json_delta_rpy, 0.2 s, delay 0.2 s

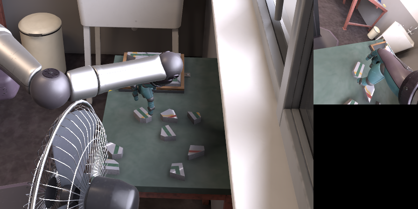R 517 -91 55, 0 2 -100, -33 94 2, 47, tips 15 4 124, 15 89 125, 7 44 74, -10 40 66, -21 39 59. Base. Camera 235 -1382 1052, 20 77 -60, 97 -24 1

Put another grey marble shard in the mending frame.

{"arm": {"position": {"x": -0.8, "y": -0.2, "z": -0.3}, "rotation": {"roll": 0.0, "pitch": 0.0, "yaw": 0.2}}}
